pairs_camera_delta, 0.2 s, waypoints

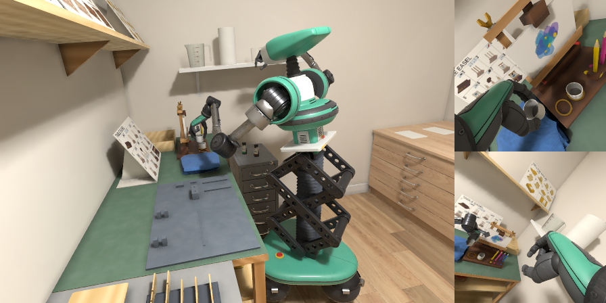R 188 -502 1543, -43 82 38, -89 -46 -1, 9, tips 15 29 125, 15 64 126, 7 43 74, -10 40 66, -22 39 60. L -160 -87 1504, 7 93 37, 99 -1 -17, 36, tips 15 -19 124, 24 -71 125, 7 -70 125, -10 -43 56, -22 -42 51. Base. Camera 1315, -8 -94 -34

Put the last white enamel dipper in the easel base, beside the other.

R: position x=+0 y=+0 z=+0 rotation rx=+0.0 ry=-0.1 rz=+0.0 thumb thumb_x=+0 thumb_y=+0 thumb_z=+0 index index_x=+0 index_y=+0 index_z=+0 middle middle_x=+0 middle_y=+0 middle_z=+0 ring ring_x=-1 ring_y=+0 ring_z=+0 little little_x=+0 little_y=-1 little_z=+0 | L: position x=+6 y=+8 z=+51 rotation rx=-1.8 ry=+9.8 rz=+4.3 grip=-15 thumb thumb_x=+0 thumb_y=-12 thumb_z=-2 index index_x=-1 index_y=+4 index_z=-1 middle middle_x=+0 middle_y=+7 middle_z=-2 ring ring_x=+0 ring_y=+0 ring_z=+0 little little_x=+0 little_y=+0 little_z=+0
